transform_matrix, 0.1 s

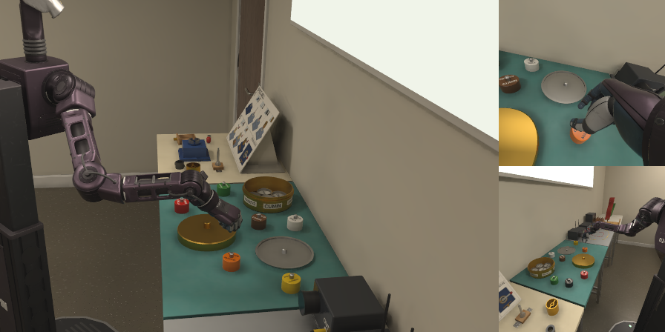R 244 -644 123, 34 20 -92, 47 -88 -1, 11, tips 12 22 105, 13 56 105, 5 37 62, -8 34 56, -18 33 50. Base. Camera -744 -1514 883, 71 58 -40, 65 -76 5
matrix: 0.811 0.475 0.342 0.244 0.431 -0.880 0.199 -0.644 0.396 -0.014 -0.918 0.123; gripper: 0.011; thumb: 0.012 0.022 0.105; index: 0.013 0.056 0.105; middle: 0.005 0.037 0.062; ring: -0.008 0.034 0.056; little: -0.018 0.033 0.050
base: 0.000 0.000 0.000

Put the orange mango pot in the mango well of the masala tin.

matrix: 0.832 0.472 0.292 0.233 0.445 -0.882 0.158 -0.661 0.332 -0.001 -0.943 0.100; middle: 0.005 0.036 0.063; ring: -0.009 0.034 0.056; little: -0.017 0.032 0.050
